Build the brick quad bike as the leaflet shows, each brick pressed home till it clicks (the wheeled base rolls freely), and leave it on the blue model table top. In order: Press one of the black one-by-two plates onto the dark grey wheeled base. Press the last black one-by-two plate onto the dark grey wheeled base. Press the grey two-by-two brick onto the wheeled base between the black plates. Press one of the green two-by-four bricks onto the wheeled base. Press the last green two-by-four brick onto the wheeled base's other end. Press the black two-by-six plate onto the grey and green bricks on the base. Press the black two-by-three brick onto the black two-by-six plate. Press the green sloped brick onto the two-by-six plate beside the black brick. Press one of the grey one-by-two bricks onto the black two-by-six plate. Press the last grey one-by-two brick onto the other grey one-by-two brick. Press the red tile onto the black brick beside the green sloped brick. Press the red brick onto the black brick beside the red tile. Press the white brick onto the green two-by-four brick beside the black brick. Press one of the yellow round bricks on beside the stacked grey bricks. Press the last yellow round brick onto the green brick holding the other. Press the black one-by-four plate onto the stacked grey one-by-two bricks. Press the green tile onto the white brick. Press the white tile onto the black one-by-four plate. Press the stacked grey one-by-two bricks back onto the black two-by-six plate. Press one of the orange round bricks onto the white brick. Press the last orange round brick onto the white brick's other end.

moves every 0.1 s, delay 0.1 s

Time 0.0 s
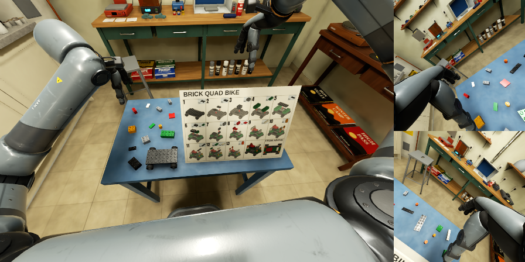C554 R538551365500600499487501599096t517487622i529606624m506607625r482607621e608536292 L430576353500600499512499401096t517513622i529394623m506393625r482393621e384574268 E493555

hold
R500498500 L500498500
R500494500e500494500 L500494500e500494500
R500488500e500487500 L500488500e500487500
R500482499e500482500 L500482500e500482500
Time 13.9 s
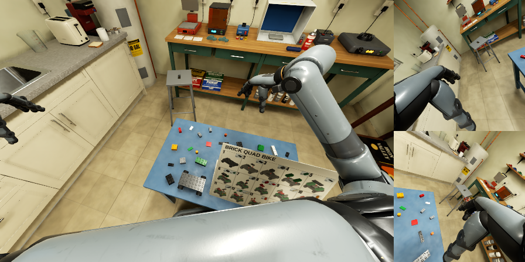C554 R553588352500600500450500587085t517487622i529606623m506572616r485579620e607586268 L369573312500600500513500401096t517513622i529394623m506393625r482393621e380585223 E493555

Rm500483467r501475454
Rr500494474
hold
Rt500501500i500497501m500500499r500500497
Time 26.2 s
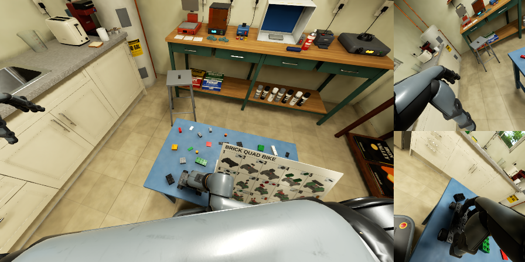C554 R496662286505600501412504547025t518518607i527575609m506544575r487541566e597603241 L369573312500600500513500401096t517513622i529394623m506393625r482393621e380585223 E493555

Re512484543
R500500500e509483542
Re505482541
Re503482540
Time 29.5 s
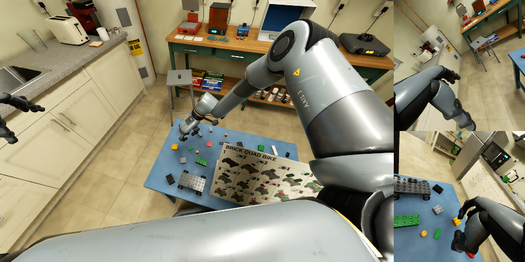C554 R491645347501600504412503453015t518525608i526568609m506544575r487541567e550528320 L369573312500600500513500401096t517513622i529394623m506393625r482393621e380585223 E493555

R564502500499478499500e539514498
R563501493499478499500e543512494
R565501490499477499500e544513491
R565501490499477500500e541513489
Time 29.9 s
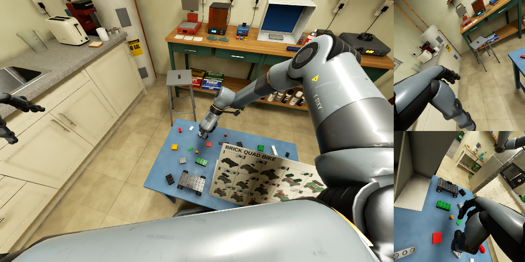C554 R517645349500600504432503427015t518525608i526568609m506544575r487541567e566534319 L369573312500600500513500401096t517513622i529394623m506393625r482393621e380585223 E493555

R565501490499478500500e539514487
R565501490499478499500e538514484
R564501489499477499500e536513482
R563501490499477499500e530511483
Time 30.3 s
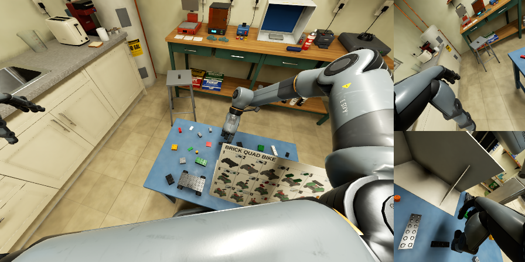C554 R545645345499600503460502409015t518525608i526568609m506544575r487541567e583538313 L369573312500600500513500401096t517513622i529394623m506393625r482393621e380585222 E493555

R563501491499478499500
R563501491499478499500
R562500491500477500500e520496484
R562500490500477500500e520499484
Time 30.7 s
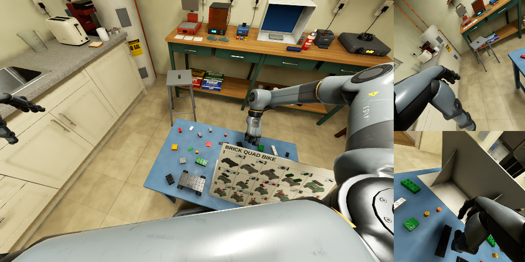C554 R569646341499600502488502401015t518525608i526568609m506544575r487541567e594540306 L369573312500600500513500401096t517513622i529394623m506393625r482393621e380585223 E493555

R563501490500477499500e518496484
R563501490500477499500
R563501490500477499500e517498483
R562503491500477499500
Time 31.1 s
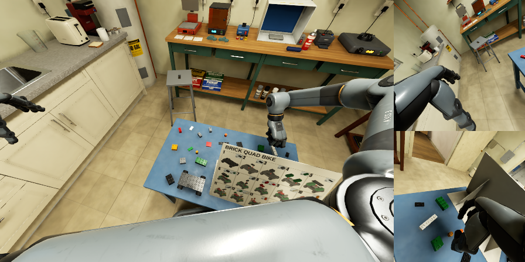C554 R599646337499600501525501403015t518525608i526568609m506544575r487541567e602538299 L369573312500600500513500401096t517513622i529394623m506393625r482393621e380585223 E493555

R559512491500477499500
R552522492500478499500
R536533495500480500500
R521538498501483500500
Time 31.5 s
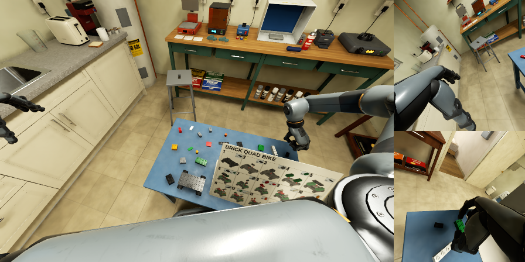C554 R625650333500600500555500417015t518525608i526568609m506544575r487541567e607539294 L369573312500600500513500401096t517513622i529394623m506393625r482393621e380584223 E493555

R510537499501488500500
R503529500501493500500
R499519500
R499511499
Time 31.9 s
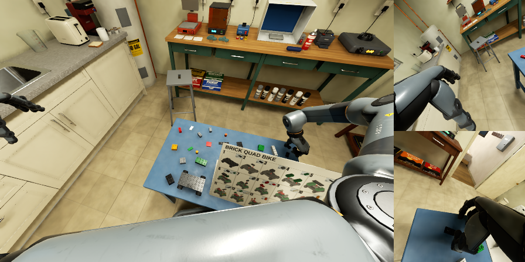C554 R631663332500600499569500427015t518525608i526568609m506544575r487541567e605548295 L369573312500600500513500401096t517513622i529394623m506393625r482393621e380584223 E493555

R499507500
R499505500
hold
hold
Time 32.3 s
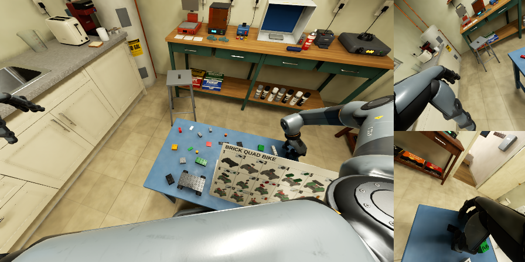C554 R631668332500600500570500429015t518525608i526568609m506544575r487541567e604551296 L369573312500600500513500401096t517513622i529394623m506393625r482393621e380584223 E493555

hold
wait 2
R501502498500499499500
R501506497
R500510498
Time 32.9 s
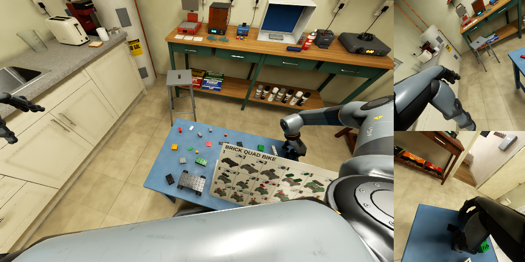C554 R631668332500600500570500429015t518525608i526568609m506544575r487541567e604551296 L369573312500600500513500401096t517513622i529394623m506393625r482393621e380584223 E493555

R500513500
R500515500
R500514500
R500510499
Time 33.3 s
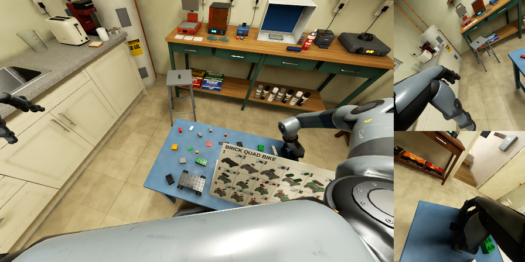C554 R631673331500600500571500429015t518525608i526568609m506544575r487541567e602556297 L369573312500600500513500401096t517513622i529394623m506393625r482393621e380584223 E493555

R500505500
hold
hold
hold
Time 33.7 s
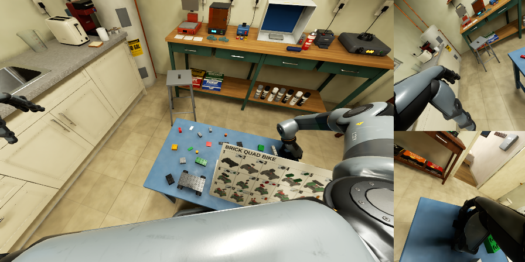C554 R631676331500600500571500429015t518525608i526568609m506544575r487541567e601558298 L369573312500600500513500401096t517513622i529394623m506393625r482393621e380584223 E493555

Rt500505500i500495500
hold
Ri500495500
Ri500495500
Ri500495500
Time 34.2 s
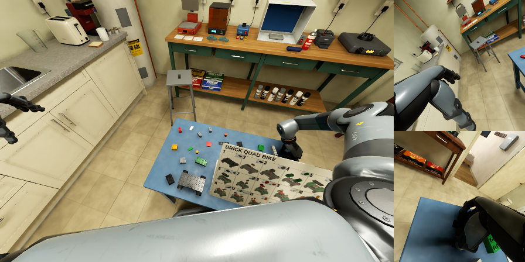C554 R631676331500600500571500429008t518529608i525563609m506544575r487541567e601558298 L369573312500600500513500401096t517513622i529394623m506393625r482393621e380584223 E493555

Rt500501500i500495500
Rt500502500i500495500
Rt500499500i500499500
Rt500502498i500497498m500500499r500500499
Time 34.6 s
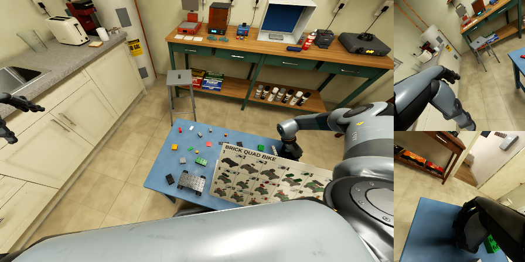C554 R631676331500600500571500429005t518530608i525559609m506544575r487541567e601558297 L369573312500600500513500401096t517513622i529394623m506393625r482393621e380584223 E493555

Rt501507497i500494496m500500497r500500497
Rt501510496i499492495
Rt501508497m500500497r500500497
R500495499t501510496i499490495m500500497r500500497
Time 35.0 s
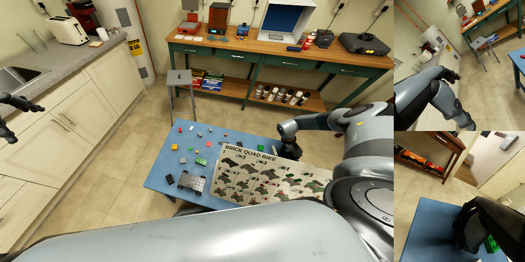C554 R631676331500600500571500429004t517531607i525557608m506544573r487541565e601558297 L369573312500600500513500401096t517513622i529394623m506393625r482393621e380584223 E493555

R500487499m500500497r500500497
R500476500500498500500m500500497r500500497
R498465500499496500500t502510496m500500497r500500497
R491455501499492500500
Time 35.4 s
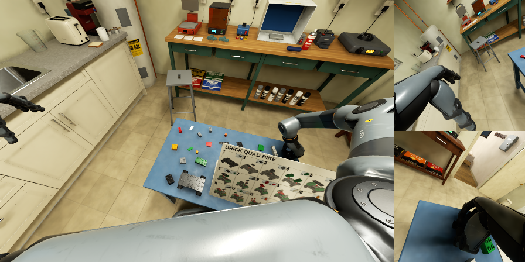C554 R631673331500600500571500429003t517531607i525557609m506544570r487541562e604553296 L369573312500600500513500401096t517513622i529394623m506393625r482393621e380584223 E493555

R481448502500487500500m500500497r500501497
R466454504500483500500
R450469505500481500500m500500497
R439485507499481500500m500501498r500501499
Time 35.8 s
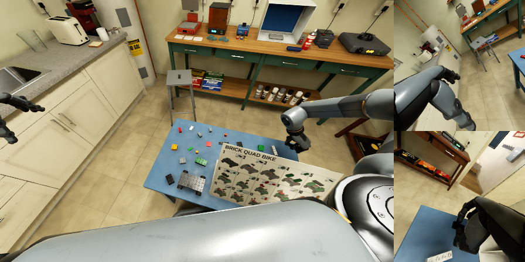C554 R623651332500600501583500444003t516531607i525557609m506544566r487541558e608535291 L369573312500600500513500401096t517513622i529394623m506393625r482393621e380584223 E493555

R436495508499482499500
R435500509499482499500
R434501508500481500500
R435500507500481500500
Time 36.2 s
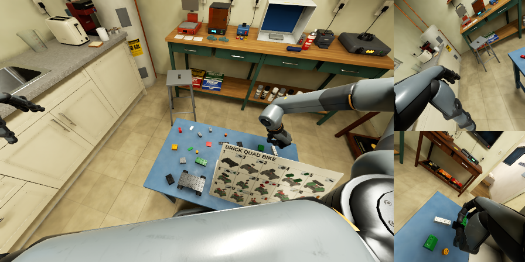C554 R596647335501600500595499469004t516531607i525557609m506545564r486542557e603533296 L369573312500600500513500401096t517513622i529394623m506393625r482393621e380584223 E493555

R435500506500482500500
R435500507500482501500
R435500508500482501500
R435500508500482500500
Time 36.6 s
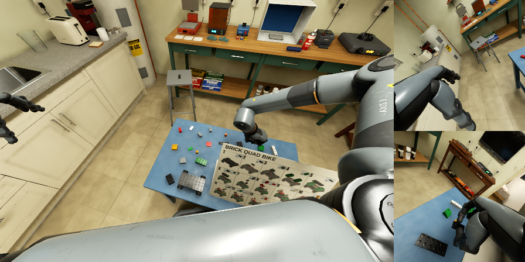C554 R569647339500600500600500496004t516531607i525557609m506545564r486542557e592535307 L369573312500600500513500401096t517513622i529394623m506393625r482393621e380584223 E493555

R435500507500481500500
R435500506500481500500
R436500506500482500500
R436500501500482501500
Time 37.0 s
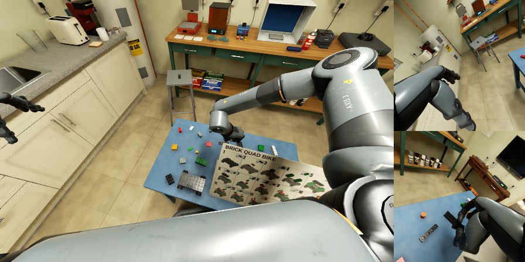C554 R544647341500600500598500520004t516531607i525557609m506545564r486542557e575538316 L369573312500600500513500401096t517513622i529394623m506393625r482393621e380584223 E493555

R438499492500481501500
R442499477500481500500e459502506
R450500462500481500500e460501504
R459501451501482501500e465502502
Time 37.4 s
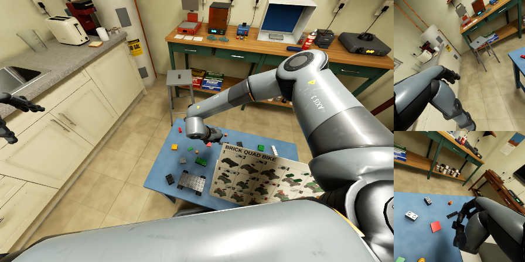C554 R514647338500600500587500550004t516531607i525557609m506545564r486542557e557541320 L369573312500600500513500401096t517513622i529394623m506393625r482393621e380584222 E493555

R466500445501482501500e468503499
R472500441500481500500e468505498
R476501441500482500500
R482510448500483500500t503510496
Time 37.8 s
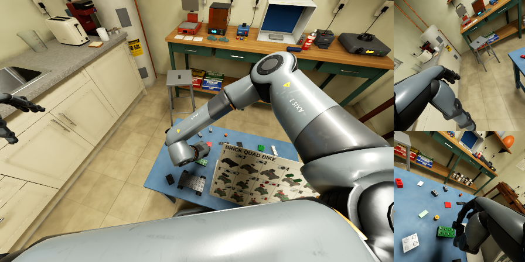C554 R499647316500600501570500571004t516531607i525557609m506545564r486542557e542542321 L369573312500600500513500401096t517513622i529394623m506393625r482393621e380585223 E493555

R490524462499484500500
R496533477499488500500
R499532490500492500500e492525495
R500525498500495500500e501525496
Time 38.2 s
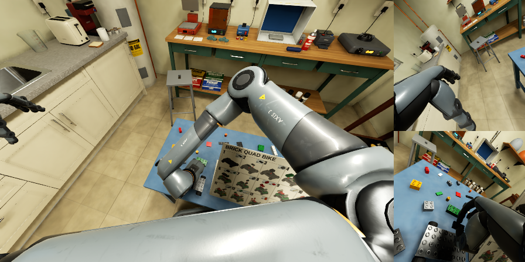C554 R493656299500600500552500585004t517531608i525557609m506545564r486542557e531550318 L369573312500600500513500401096t517513622i529394623m506393625r482393621e380585223 E493555

R501516500e506519498
R501509500e505511499
R500506500e502506499
hold
